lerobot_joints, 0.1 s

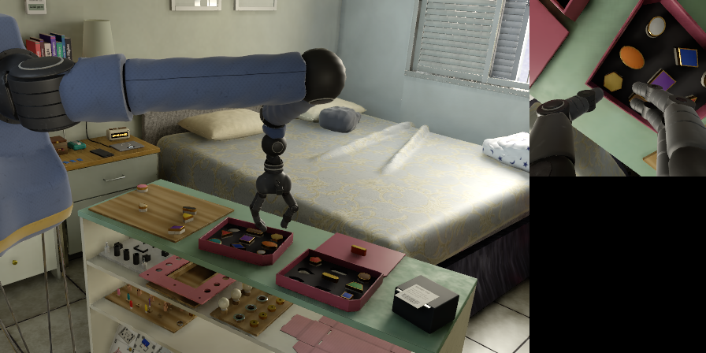R joints 101 51 -122 103 -66 -2 8, 735 -402 72, 3 -4 -100, -66 75 -4, 47, tips 0 -35 176, 15 34 178, -15 34 178. Torso joints 778. Base. Camera -598 -1172 798, 80 49 -35, 53 -84 5
{"j1.pos": 100.5, "j2.pos": 51.3, "j3.pos": -122.3, "j4.pos": 102.9, "j5.pos": -65.8, "j6.pos": -1.6, "j7.pos": 8.4, "grip.pos": 31, "thumb_x.pos": 0.0, "thumb_y.pos": -35.4, "thumb_z.pos": 176.4, "index_x.pos": 15.2, "index_y.pos": 33.6, "index_z.pos": 178.4, "middle_x.pos": -15.2, "middle_y.pos": 33.6, "middle_z.pos": 178.2, "t1.pos": 777.9, "forward.pos": 0.0, "left.pos": 0.0, "turn_left.pos": 0.0}

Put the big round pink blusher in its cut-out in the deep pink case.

{"j1.pos": 100.1, "j2.pos": 48.6, "j3.pos": -120.8, "j4.pos": 103.8, "j5.pos": -66.7, "j6.pos": -1.7, "j7.pos": 10.6, "grip.pos": 36, "thumb_x.pos": 0.0, "thumb_y.pos": -39.8, "thumb_z.pos": 176.3, "index_x.pos": 15.2, "index_y.pos": 38.2, "index_z.pos": 178.3, "middle_x.pos": -15.2, "middle_y.pos": 38.2, "middle_z.pos": 178.1, "t1.pos": 777.9, "forward.pos": 0.0, "left.pos": 0.2, "turn_left.pos": 0.0}
